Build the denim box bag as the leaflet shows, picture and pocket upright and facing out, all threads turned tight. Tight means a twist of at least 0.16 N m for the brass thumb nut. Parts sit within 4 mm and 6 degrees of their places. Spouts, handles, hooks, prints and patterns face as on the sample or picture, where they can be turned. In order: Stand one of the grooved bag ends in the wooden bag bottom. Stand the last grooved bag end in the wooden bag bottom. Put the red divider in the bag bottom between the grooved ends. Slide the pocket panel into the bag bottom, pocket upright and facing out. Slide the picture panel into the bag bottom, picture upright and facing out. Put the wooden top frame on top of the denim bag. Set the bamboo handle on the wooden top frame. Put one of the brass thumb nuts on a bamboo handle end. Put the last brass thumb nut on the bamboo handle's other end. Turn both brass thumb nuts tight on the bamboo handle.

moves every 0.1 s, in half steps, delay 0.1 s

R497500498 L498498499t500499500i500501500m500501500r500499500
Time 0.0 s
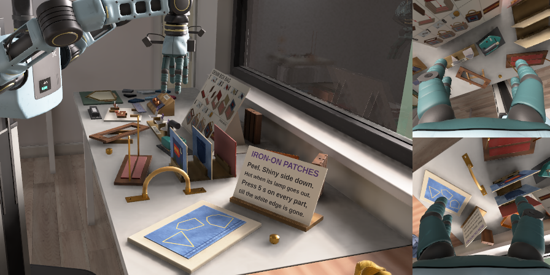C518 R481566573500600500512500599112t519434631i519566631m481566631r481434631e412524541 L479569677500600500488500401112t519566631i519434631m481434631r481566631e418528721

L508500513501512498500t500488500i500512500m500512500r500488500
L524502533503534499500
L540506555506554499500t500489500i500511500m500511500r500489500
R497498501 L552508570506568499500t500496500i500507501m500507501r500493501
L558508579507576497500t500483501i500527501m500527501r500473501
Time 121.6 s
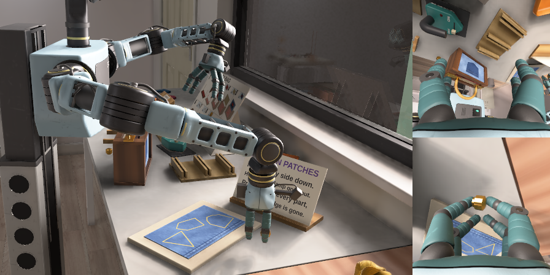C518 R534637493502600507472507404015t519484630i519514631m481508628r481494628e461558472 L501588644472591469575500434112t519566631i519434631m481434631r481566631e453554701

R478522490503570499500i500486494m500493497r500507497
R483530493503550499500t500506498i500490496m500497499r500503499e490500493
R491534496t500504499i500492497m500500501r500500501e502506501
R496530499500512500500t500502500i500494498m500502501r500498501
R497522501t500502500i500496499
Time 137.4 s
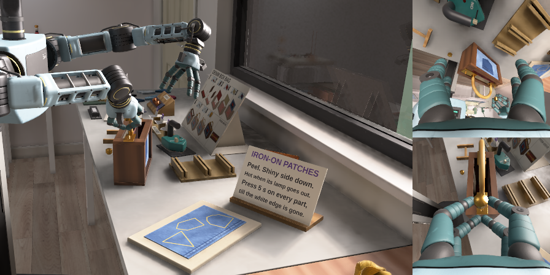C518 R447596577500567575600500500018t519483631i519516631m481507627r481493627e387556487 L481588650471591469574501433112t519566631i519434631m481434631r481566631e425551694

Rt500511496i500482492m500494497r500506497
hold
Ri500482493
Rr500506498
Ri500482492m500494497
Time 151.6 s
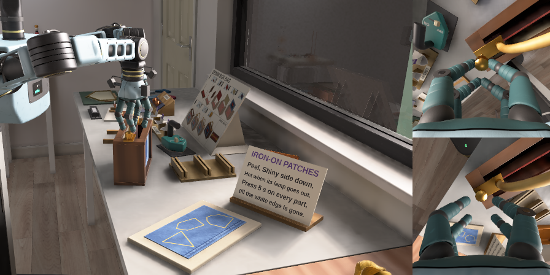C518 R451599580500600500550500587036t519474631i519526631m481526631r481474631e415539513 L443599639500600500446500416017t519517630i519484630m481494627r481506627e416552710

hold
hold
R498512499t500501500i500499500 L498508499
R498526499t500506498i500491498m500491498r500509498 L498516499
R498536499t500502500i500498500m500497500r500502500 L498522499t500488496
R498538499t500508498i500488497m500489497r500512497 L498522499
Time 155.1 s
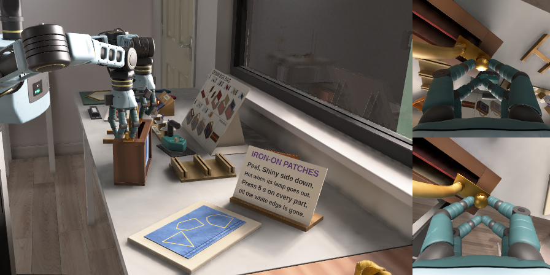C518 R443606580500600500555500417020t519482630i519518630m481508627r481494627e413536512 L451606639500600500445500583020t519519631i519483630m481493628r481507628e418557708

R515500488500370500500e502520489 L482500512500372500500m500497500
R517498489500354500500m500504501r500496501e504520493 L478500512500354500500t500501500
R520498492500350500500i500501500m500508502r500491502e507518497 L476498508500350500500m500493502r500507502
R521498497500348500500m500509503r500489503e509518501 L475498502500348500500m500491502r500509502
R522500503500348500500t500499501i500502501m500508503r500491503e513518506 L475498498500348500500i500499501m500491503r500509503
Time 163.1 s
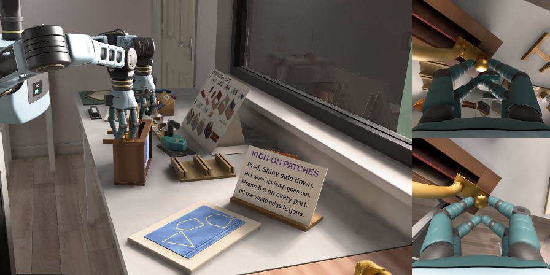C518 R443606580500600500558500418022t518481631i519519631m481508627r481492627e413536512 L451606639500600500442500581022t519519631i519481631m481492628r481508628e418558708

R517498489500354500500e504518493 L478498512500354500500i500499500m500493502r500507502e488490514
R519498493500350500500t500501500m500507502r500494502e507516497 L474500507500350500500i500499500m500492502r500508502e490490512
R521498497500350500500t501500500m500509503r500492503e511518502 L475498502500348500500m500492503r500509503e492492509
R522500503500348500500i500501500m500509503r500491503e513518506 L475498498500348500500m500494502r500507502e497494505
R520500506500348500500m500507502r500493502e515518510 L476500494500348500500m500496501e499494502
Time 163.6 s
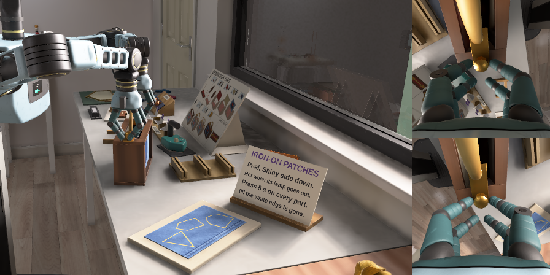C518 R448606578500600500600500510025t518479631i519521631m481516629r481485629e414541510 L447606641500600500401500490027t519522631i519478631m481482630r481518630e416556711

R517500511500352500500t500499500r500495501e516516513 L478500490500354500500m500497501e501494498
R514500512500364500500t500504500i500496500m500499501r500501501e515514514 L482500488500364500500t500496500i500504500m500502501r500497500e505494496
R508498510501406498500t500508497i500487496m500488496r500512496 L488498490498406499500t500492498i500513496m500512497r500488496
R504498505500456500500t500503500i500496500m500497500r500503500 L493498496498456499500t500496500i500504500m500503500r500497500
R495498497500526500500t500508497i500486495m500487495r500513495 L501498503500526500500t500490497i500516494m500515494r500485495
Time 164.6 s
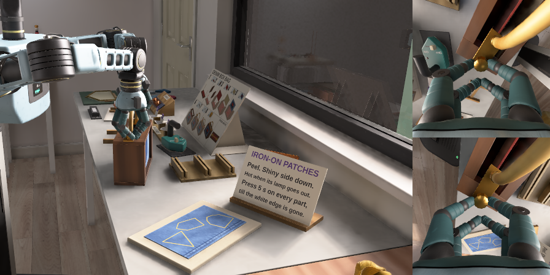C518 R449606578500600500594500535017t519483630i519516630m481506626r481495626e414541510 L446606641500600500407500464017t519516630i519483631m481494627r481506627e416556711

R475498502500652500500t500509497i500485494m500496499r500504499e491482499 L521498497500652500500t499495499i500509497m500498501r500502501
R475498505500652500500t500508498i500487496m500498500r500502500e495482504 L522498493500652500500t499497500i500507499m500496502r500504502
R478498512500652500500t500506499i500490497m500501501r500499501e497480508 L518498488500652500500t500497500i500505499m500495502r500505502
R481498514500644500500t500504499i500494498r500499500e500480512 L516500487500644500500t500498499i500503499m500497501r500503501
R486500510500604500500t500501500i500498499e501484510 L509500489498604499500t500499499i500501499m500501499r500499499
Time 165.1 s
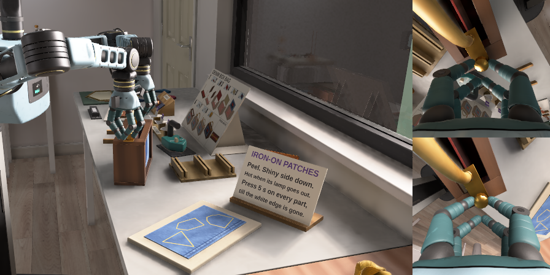C518 R444606579500600500578500437018t518483631i519517631m481507628r481493628e413537511 L450606640499600500422499563019t519518631i519483631m481490629r481510629e418557708

R494500506500548500500t500499499i500501499m500500499 L503500495498548499500t500500499i500499500m500502499r500498499
R502500497500472500500t500497500i500503500m500502500r500498500 L495500504501472498500t500503500i500497500m500499499r500501499
R509500489500410500500t500497500i500503500m500503500r500497500 L489500510501410498500t500503500i500496500m500497500r500503500
R513500487500372500500t500498500m500503500 L482498512500372500500t500503500m500497500r500503500e490490512
R517498489500356500500i500501500m500507501r500493501e504520493 L478498512500354500500t500501500i500499500m500493501r500507501
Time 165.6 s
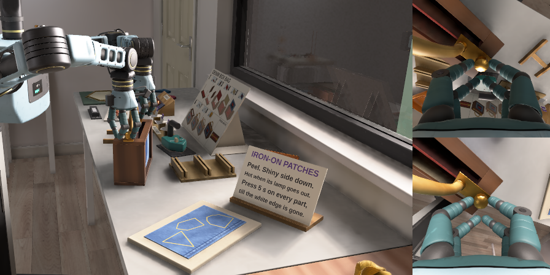C518 R444606579500600500575500434024t518480631i519520631m481509628r481491628e413538510 L450606640500600500425500566025t519521631i519480631m481489628r481511629e417557709

R520498492500350500500i500501500m500509502r500491502e506516499 L476498508500350500500m500492502r500508502
R521498497500348500500m500509502r500491502e509514504 L473498504500348500500m500492502r500508502
R521500502500348500500m500507502r500493502e511516505 L475500498500348500500i500499500
R520500506500348500500e515516510 L476500494500348500500i500499500
R517500511500352500500m500503501r500497501e516514513 L479498489500354500500m500498501r500502501
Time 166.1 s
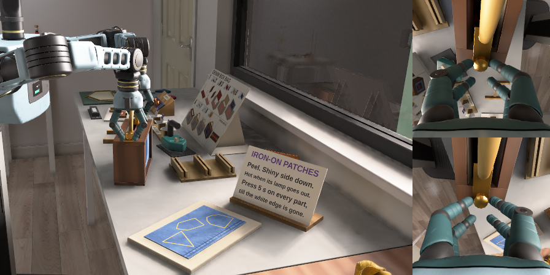C518 R448606578500600500595500530026t518479631i519521631m481519630r481481630e415541511 L446606641500600500405500469026t519522631i519479631m481480630r481520631e416555711

R516500513501364498500t500504501i500496501m500498501r500502501 L480498487500364500500t500496500i500504500m500503501r500497500
R510500511501406498500t500507498i500489497m500489497r500510497 L487500491500404500500t500493498i500512496m500511497r500489496
R504498505500456500500t500503500i500497500m500497500r500503500 L493500496500456500500t500497500i500504500m500503500r500497500
R495498497500526500500t500509497i500486495m500487496r500513496 L501500503500526500500t500491497i500516494m500515494r500485494
R487498491500582500500t500515494i500476489m500480491r500520491 L506498509500582500500t500484493i500527487m500523488r500477489
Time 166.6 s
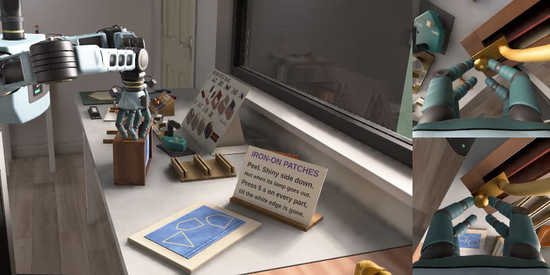C518 R451606580500600500554500584020t518482631i519518631m481515630r481485630e416543512 L443606639500600500446500416020t519518630i519481631m481486630r481515629e416554710

R482498488500622500500t500518492i500473486m500477488r500523488e488488490 L511498512500622500500t500482492i500529485m500524487r500476487
R478498490500640500500t500516494i500476489m500486493r500514493e487484491 L515498510500640500500t500484494i500526488m500514493r500485493
R476498494500648500500t500512496i500482492m500494497r500506497e487480494 L519498508500648500500t500487496i500522491m500510496r500490496
R473498497500650500500t500510497i500485494m500497499r500503499e489482495 L521498504498650499500t500489496i500520492m500507497r500493497
R475498502500652500500t500508498i500488496m500499500r500501500e493482500 L522498500500652500500t500491497i500516494m500505498r500496498
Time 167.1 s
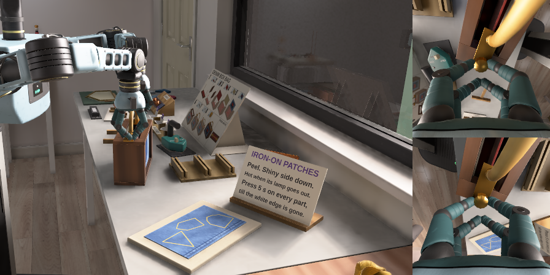C518 R448606578500600500599500516017t518483630i519516630m481506627r481494626e414540510 L447606641500600500401500484017t519516630i519483630m481494627r481505627e416556711

R474498507500652500500t500507498i500490497m500501501r500499501e495482504 L519500496500652500500t500493498i500511496m500501500r500499500
R478498512500652500500t501505499i500492498m500503502r500497502e497480508 L518498490500652500500t500495499i500508498m500498501r500502501
R481498514500644500500t500503499i500495498m500503501e500480512 L516498487500644500500t500497499i500505498m500498501r500502501
R488498511500604500500t500501500i500498499m500500499r500500499e501484510 L511498490498604499500t500499500i500502500m500500499r500500499
R494500506500550500500t500499500i500501500 L505500496498550499500t500501499i500499499r500500499
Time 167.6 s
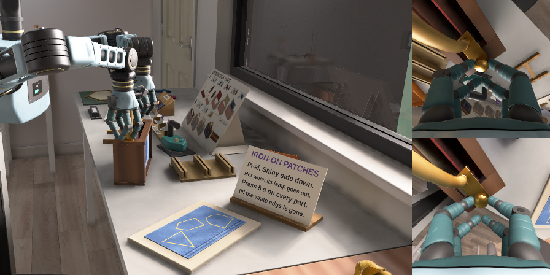C518 R444606580500600500565500424019t518482631i519517631m481509628r481491628e413536511 L450606639500600500435500576019t519518631i519483631m481492628r481508628e418557708

R502500497500474500500t500497500i500503500m500501499r500498499 L496500502500474500500t500502500i500497500m500498500r500502500
R509500489500410500500t500497500i500503500m500503500r500497500 L489500510500410500500t500503499m500497500r500503500
R513500487500370500500e503520492 L482500512500370500500t500502500i500498500
R518500488500354500500e504520493 L478498512500354500500t500501500i500499500m500497500r500503500
R520498492500350500500m500507502r500494502e507518500 L474498507500350500500i500499500m500492502r500507502
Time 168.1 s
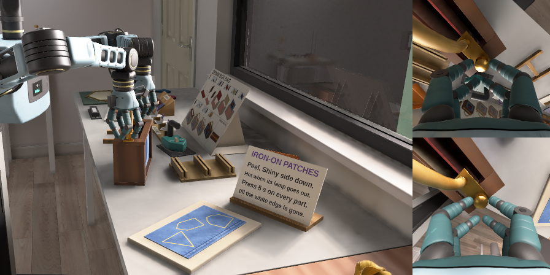C518 R445606579500600500587500450026t518479631i519521631m481510627r481489627e413539510 L450606640500600500413500550025t519521630i519480631m481490627r481510627e417557710

R521498497500348500500m500509503r500492503e509518501 L473498504500348500500m500491503r500509503
R519498503500348500500m500509503r500491503e513518509 L475500498500348500500i500499500m500491503r500509503
R520500506500356500500m500506502e513516509 L477500495500356500500
R513500506500394500500m500504501r500496501 L483500493500394500500r500504501
Ri500501500 Lt500501501m500498501
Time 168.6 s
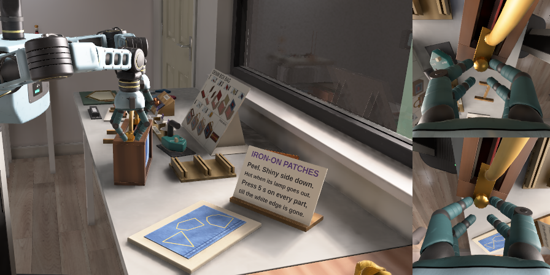C518 R449606579500600500588500547026t518479631i519521631m481520631r481481630e415542511 L445606640500600500412500453026t519521630i519479631m481480630r481520630e416556711

hold
Rr500499500
hold
hold
R503498507501458498500 L493498496500458500500
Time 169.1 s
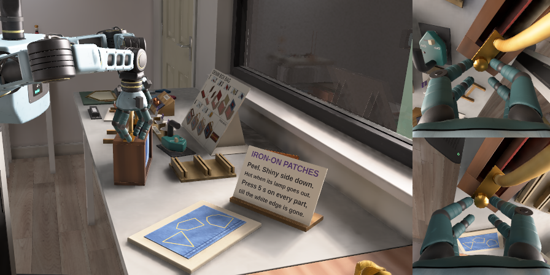C518 R450606579499600500578500562027t518479631i519522631m481521631r481479631e415542511 L444606640500600500422500438027t519522631i519479631m481479631r481521631e416556711

R505498511501422498500t501504500i500495500m500496500r500504500 L488498492500424500500t499495500i500504501m500504500r500496501
R506500509500426500500t501508497i500487496m500488496r500512496 L490498493500428500500t499491497i500512497m500513496r500488497
R502500504500464500500t500503500i500496500m500497500r500503500 L495500497500464500500t500496500i500504500m500504500r500497500
R495500497500528500500t500509497i500487495m500487496r500513496 L501500503500526500500t500490496i500515494m500515494r500486494e499496502
R488498490500584500500t500517493i500475488m500479490r500521490 L506500509500582500500i500515494m500512495r500489495
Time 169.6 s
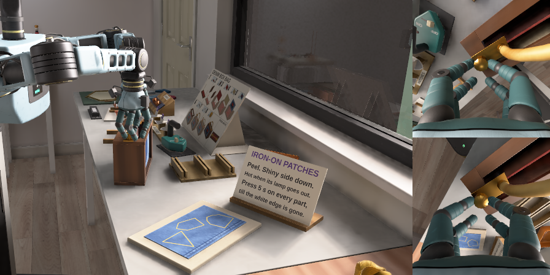C518 R451607580500600500554500584019t519482630i519518630m481514629r481486629e416544512 L443606639500600500446500416019t518517630i519482631m481486630r481514630e416556710

R482498488500622500500t500520490i500471484m500474486r500525486e487482491 L511498512500622500500t500490496i500516494
R479498489500640500500t500516493i500476488m500486492r500513492 L517498511500640500500t500492498i500513496m500503500r500497500
R476498494500648500500t500514495i500479491m500491496r500508496 L519498508500648500500t500494499i500511497m500499501r500500501
R475498498500650500500t500511497i500482493m500494498r500506498 L521498504500650500500t500495499i500509497m500498501r500502501
R475498502500652500500t500510497i500483494m500496499r500504499e493480500 L523500498500652500500t500496499i500507498m500496502r500504502e507502490
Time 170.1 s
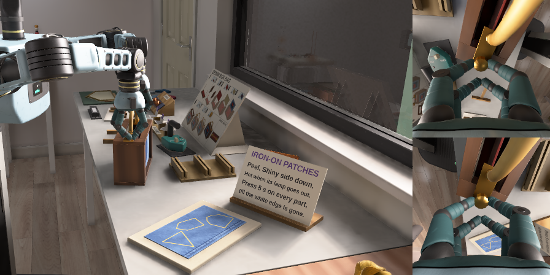C518 R448607578500600500599500515017t519484630i519517630m481506626r481494626e414541510 L446606641500600500401500484018t519517631i519482631m481493628r481508628e416557711

R477498506500652500500t500509497i500485495m500497499r500503499e494476506 L520500494500652500500t500497499i500505498m500495502r500505502
R478498512500652500500t500507498i500489496m500501500r500500501e496476509 L519500489500652500500t500498499i500504499m500495502r500505502
R481498514500644500500t500505499i500493498m500501501r500499501e500478512 L516500487500644500500i500502499m500497501r500503501
R486498510500604500500t500502500i500497499m500500501r500499500 L510498488498604499500t500499500i500501500m500501500r500499500
R492500504500548500500t500499500i500501500m500500499 L503498495498550499500t500501500i500499500m500502499r500498499
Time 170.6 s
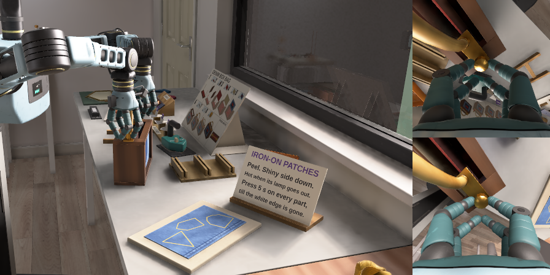C518 R444606580500600500565500424019t518483631i519517631m481508628r481493628e413536511 L451606640499600500435499576019t519518631i519482631m481488630r481513630e418557708

R501500496500474500500t500497500i500503500m500502500r500498500 L495500504499474497500t500503500i500497500m500500499r500501499
R509500489500410500500i500503500m500503500r500497500 L489500510501410498500t500504500i500496500m500497499r500503499
R513500487500372500500t500498500m500503500e503520492 L482500512500370500500m500497500
R517500489500354500500i500501500m500506501r500494501e503518495 L478498512500354500500t500501500i500499500m500493501r500505501
R520498492500350500500m500509502r500492502e506518499 L474498507500350500500m500493502r500506502
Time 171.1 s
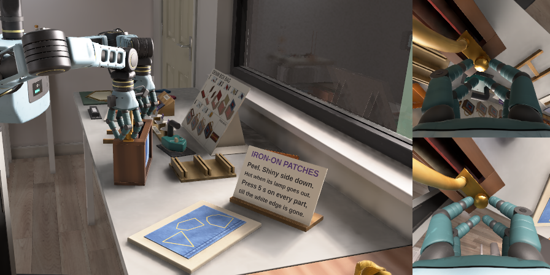C518 R445607579500600500587500450025t518480631i519521631m481510628r481490628e413539510 L450606641500600500413500550027t519522631i519478631m481487629r481514628e417557710

R521498497500348500500t500499500m500509503r500491503e509516504 L473498504500348500500m500493502r500506502
R522498503500348500500i500501500m500507502r500493502 L475500498500348500500
R522500507500348500500m500505501 L476500494500348500500m500497501r500503501
R517500511500352500500m500503501r500497501 L479500489500354500500e502490497
R516500513500364500500t500504500i500496500m500498501r500502501 L482498488500364500500t500496500i500504500m500503500r500497500e502488497
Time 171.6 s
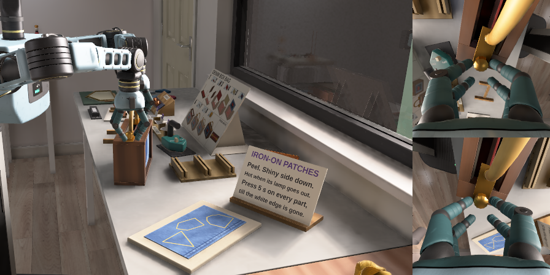C518 R449606579500600500587500550027t518479631i519521631m481520630r481480630e415543511 L445607641500600500413500451027t519522631i519478631m481480631r481520631e416556711

R508498510500406500500t500508498i500487496m500488497r500511497 L488498490500404500500t500492497i500513496m500512496r500488496
R501500506500456500500t500504500i500496500m500497500r500503500 L492498495500456500500t500497500i500504500m500503500r500497500
R495498497501526498500t500508497i500487495m500487495r500513495 L501498503500526500500t500492497i500514495m500513496r500487496
R488498490501582498500t500516493i500476489m500480490r500520490e489490491 L506498509500582500500t500484494i500525488m500521490r500479490
R482498488500622500500t500517492i500475488m500479489r500521489e488486490 L511500512500622500500t500481491i500530484m500526486r500475486
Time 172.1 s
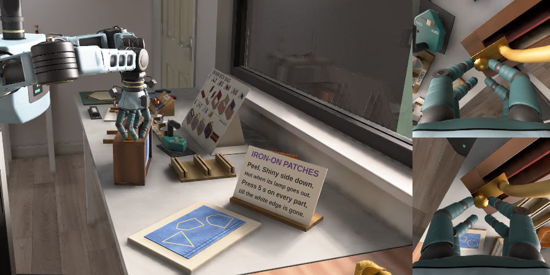C518 R451607580500600500561500579019t518482631i519517630m481511629r481489629e416543511 L444606640500600501438500421019t519517630i519482631m481489629r481511629e416555711

R479498489500640500500t500515494i500478490m500488494r500512494e487482491 L517498511500640500500t500485494i500525488m500514493r500487493
R476498494500648500500t500512496i500481492m500493497r500507497e489484495 L519498508500648500500t500487495i500521491m500509496r500492496
R475498498500650500500t500511497i500483493m500494498r500506498e491484496 L521498504500650500500t500490497i500518493m500505498r500495498
R475498502500652500500t500510497i500484494m500496499r500505499e493482500 L522498500500652500500t500491498i500515495m500503499r500498500
R475498505500652500500t500509497i500486495m500497499r500503499e495482504 L520498494500652500500t500493498i500513496m500501500r500499500
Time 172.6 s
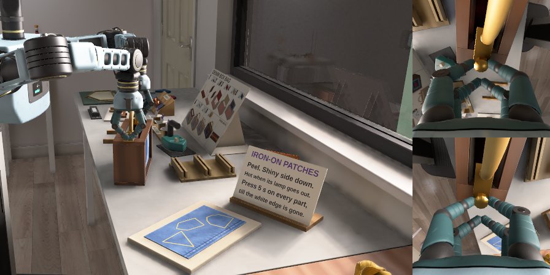C518 R447607578500600500600500505017t518483630i519517630m481506627r481494626e414541510 L447607641500600500400500495017t519516630i519483630m481494627r481506626e416557711

R476498511500652500500t501507498i500489497m500500501r500500501e497480508 L518498490500652500500t500494499i500510497m500499501r500502501
R481498514500644500500t500504499i500493498m500501501r500499501e500480512 L516500487500644500500t500496499i500506498m500498501
R488498511500604500500t500501500i500497499m500500499r500500499 L511500490500604500500t500498500i500502499m500500499r500501500
R494500506500550500500t500499500i500501500m500500499r500500499 L503500495500550500500t500501500i500499500
R499500497500474500500t500497500i500503500m500502500r500498500 L495500504500474500500t500503500i500497500m500498500r500502500
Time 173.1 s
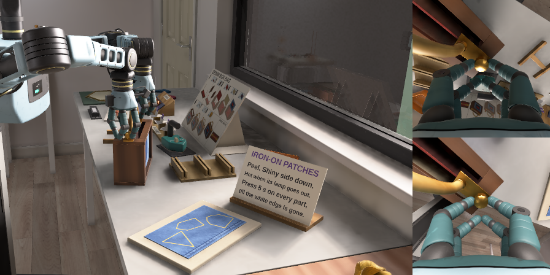C518 R443606580500600500557500418020t518482631i519518631m481508628r481493628e413536512 L451606639500600500444500583020t519518631i519482631m481493628r481508628e418558708

R507500490500410500500i500503499m500503500r500497500 L489500510500410500500t500504500i500497500m500497501r500503500
R513498487500370500500e503520492 L482500512498370499500m500497501
R518498488500354500500i500501500m500505501r500495501e503518495 L478498512498354499500t500500499i500499500m500493501r500506501
R520498492500350500500m500508502r500492502e506516499 L476498508500350500500t500499500m500491502r500508502e490490512
R521500497500348500500t500499500m500509503r500491503e509518501 L473498504500348500500t499500500m500491502r500509502
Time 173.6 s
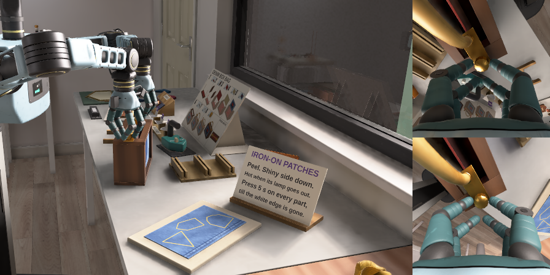C518 R446606578500600500595500469025t518479631i519521630m481511628r481489628e413540510 L449607641500600500405500531026t519521631i519479631m481488628r481512628e416557710

R522500503500348500500m500508502r500492502e513518506 L475498498500348500500t500501500i500499500m500493502r500507502
R522500507500348500500i500501501r500494502e517520511 L476498494500348500500r500505502
R518500512500352500500m500503501e517516514 L479500489500352500500m500497501
R515500514500364500500t500504500i500496500m500498501r500502501e516516513 L480500487500364500500t500496500i500504500m500502501r500498501
R508498510500406500500t500508498i500487496m500489497r500512497e511508512 L486500488500406500500t500492498i500513496m500511497r500489497
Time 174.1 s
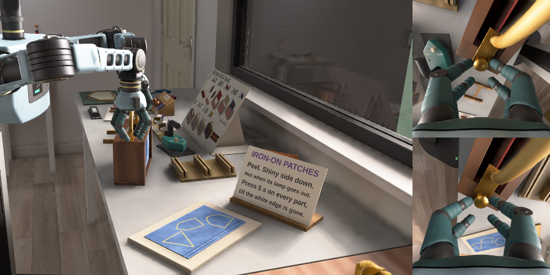C518 R450607579500600500575500566027t518479631i519522631m481520630r481479631e416543512 L444607640500600500425500434027t519522631i519478631m481480631r481521631e416555711

R502500504500456500500t500504500i500496500m500497500r500503500 L493498496500456500500t500497500i500504500m500503500r500497500
R495498497500526500500t500510496i500484494m500485494r500515494 L501498503500526500500t500492497i500514495m500513495r500486495
R488498490501582498500t500515494i500476489m500480491r500520490 L506498509500582500500t500486494i500524489m500520490r500479490
R482498488499622497500t500513494i500479490m500483492r500517491e488488490 L511500512500622500500t500484493i500527487m500522488r500477488
R479498489500640500500t500512496i500480492m500492497r500509497e487482491 L517498511500640500500t500485494i500525488m500514493r500486493
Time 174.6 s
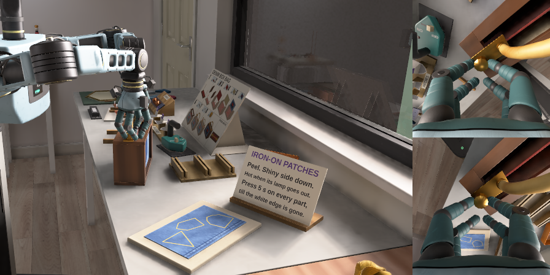C518 R450607579500600500573500568017t518483630i519516630m481506626r481494626e415543511 L444607640500600500427500432017t519516629i519483630m481494626r481506626e416556711

R477498492500648500500t500510497i500484494m500496499r500504499 L519498508500648500500t500488496i500522491m500510496r500491496
R474498495500650500500t501509498i500485495m500497500r500503500 L521498504500650500500t500489496i500520492m500508497r500493497
R473498501500652500500t501507498i500488496m500499500r500501500 L521498497500652500500t500490497i500518493m500506498r500494498
R474498507500652500500t500505499i500491497m500502501r500498501e495480504 L520498494500652500500t500491498i500515495m500504499r500496499e510502488
R478498512500652500500t500504499i500493498m500504501r500496501e497478508 L518498488500652500500t500493498i500513495m500502499r500498499
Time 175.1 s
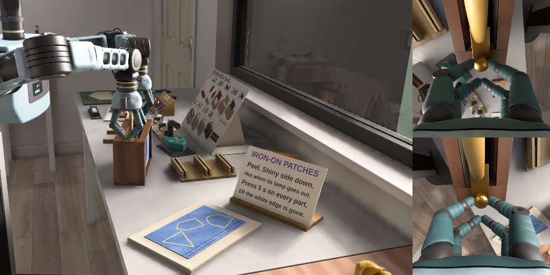C518 R446607578500600500597500474018t519483631i519517631m481507628r481493628e413540510 L448607641500600500403500526017t519517630i519484630m481494627r481506627e417557710

R481498514500644500500t500502499i500495498r500497501e500476514 L514498485500644500500t500495499i500509497m500501500r500499500
R486498510500604500500t500501500i500498500m500499500r500501500 L509498489500604500500t500498499i500503499r500499500
R492500504500550500500t500499500i500501500m500499500r500501500 L503500495500550500500t500501500i500499500m500499500r500501500
R499500497500474500500t500497500i500503500m500501500r500499500 L495500504498474499500t500503500i500497500m500497500r500503500
R508500491500410500500t500497500i500504500m500503500r500497500 L489500510498410499500i500497500
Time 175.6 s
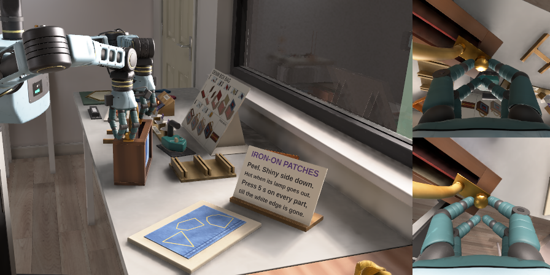C518 R443607580500600500555500416020t518481631i519518631m481509628r481492628e413536512 L451607639500600500445500584020t519518631i519482631m481493628r481507628e418557708

R515498488500370500500e502520489 L482498512500370500500
R518498488500354500500i500502500m500507501r500492501e503520492 L478498512500354500500m500494501r500506501
R520498492500350500500m500508502r500491502e505518496 L476498508500350500500i500499500m500491502r500508502
R521500497500348500500m500508502r500491502e509518501 L475500502500348500500m500490502r500509502
R522500503500348500500m500506502e513516509 L475500498500348500500t500501500i500499500m500492502r500507502
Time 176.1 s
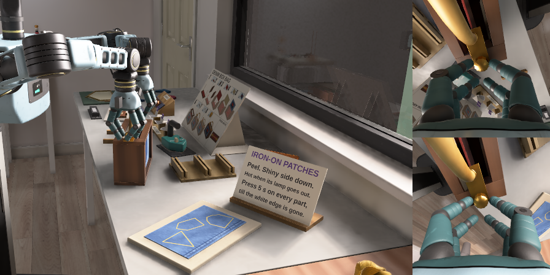C518 R447606578500600500599500489027t518479631i519522631m481516629r481484630e414541510 L448607641500600500401500511025t519521631i519479631m481486629r481515629e416557711

R520500506500356500500m500504501r500496501e513516509 L477500495500356500500m500495502r500505502
R513500506500394500500m500503501 L482498495500394500500
Lm500498501r500502501
hold
Lr500501500
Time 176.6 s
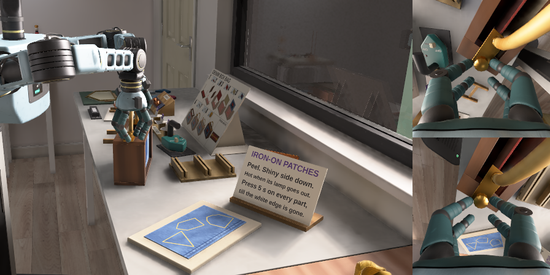C518 R450607579500600500579500561027t518479631i519522631m481521631r481479631e415543511 L444606640500600500421500439027t519521631i519479631m481479631r481521631e416556711

hold
hold
R502498504500458500500 L494500494500458500500
R506498509500422500500t500504500i500496500m500496500r500504500 L489500491500424500500t500496500i500504500m500504500r500496500e503492495
R506500509500426500500t500508498i500487496m500487496r500512497 L489500491500426500500t500493498i500512496m500512496r500487496
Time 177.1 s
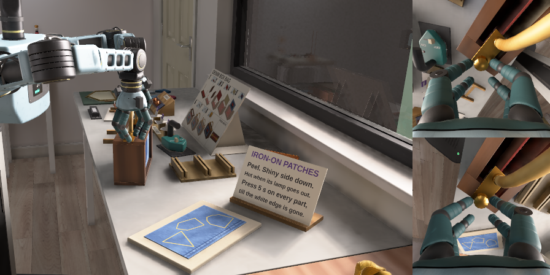C518 R450607579500600500572500570027t518479631i519522631m481521631r481479631e416543512 L444607640500600500428500430027t519521631i519479631m481479631r481521631e416556711

R502500504500464500500t500503500i500496500m500496500r500503500 L493500496500464500500t500497500i500504500m500504500r500496500
R495500497500528500500t500508497i500486495m500487495r500512496 L501498503500528500500t500491497i500516494m500515494r500484494
R488498490500584500500t500515494i500477490m500481491r500519491e491492492 L506498509500582500500t500484493i500527487m500523488r500477488
R482498488500622500500t500516493i500476488m500480490r500520490e486484488 L512498510500622500500t499483492i500529485m500523487r500477487
R479498489500640500500t500514495i500479491m500489495r500511495e487482491 L517498511500640500500t499485494i500526488m500514493r500487493
